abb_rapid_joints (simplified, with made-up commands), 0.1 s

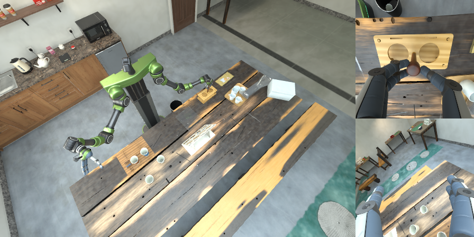R joints 58 72 87 78 -95 107, 578 -657 825, 84 -20 -51, -42 -83 -37, 126, tips 0 -75 146, 12 74 147, -12 74 147. L joints 70 32 70 -10 -63 -165, 287 828 207, 0 0 -100, 11 99 0, 20, tips 0 19 144, 12 -19 146, -12 -18 146. Torso joints 731. Base. Camera 1106 -255 1850, -39 25 -89, 63 77 -6
T_ROB_R: MoveAbsJ [58.1,71.5,86.9,78.2,-94.8,106.8], v10, fine, tool0;
T_ROB_R: g_MoveTo 126.1;
T_ROB_R: Set_thumb [0.0,-74.9,145.6];
T_ROB_R: Set_index [11.5,73.7,146.7];
T_ROB_R: Set_middle [-11.5,73.7,146.7];
T_ROB_L: MoveAbsJ [69.8,31.9,70.3,-9.9,-63.2,-164.7], v10, fine, tool0;
T_ROB_L: g_MoveTo 20.2;
T_ROB_L: Set_thumb [0.0,18.8,144.3];
T_ROB_L: Set_index [11.5,-19.0,145.9];
T_ROB_L: Set_middle [-11.5,-18.1,146.4];
Set_torso [730.5];
Set_base [0.0,0.0,0.0];

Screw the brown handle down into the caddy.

T_ROB_R: Set_thumb [0.0,-74.8,145.6];
T_ROB_R: Set_index [11.5,73.6,146.8];
T_ROB_R: Set_middle [-11.5,73.6,146.8];
T_ROB_L: MoveAbsJ [69.9,31.9,70.0,-9.9,-62.8,-164.7], v20, fine, tool0;
T_ROB_L: g_MoveTo 24.9;
T_ROB_L: Set_thumb [0.0,21.8,144.3];
T_ROB_L: Set_index [11.5,-22.0,145.9];
T_ROB_L: Set_middle [-11.5,-21.1,146.4];
Set_base [0.0,0.1,0.0];
